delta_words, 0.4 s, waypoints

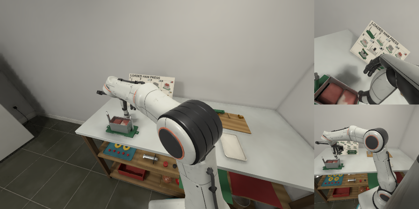R -186 492 595, 0 100 0, 25 0 97, 64, tips 21 23 176, 34 109 178, 9 109 178, -14 57 94, -31 56 85. Base. Camera 625, 0 59 81, 100 0 0

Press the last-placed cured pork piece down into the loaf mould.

R left 57 down 22 near 9 tipaway 0 open 1t500500500i500500500m500501500r500499500l500500500 B500500500
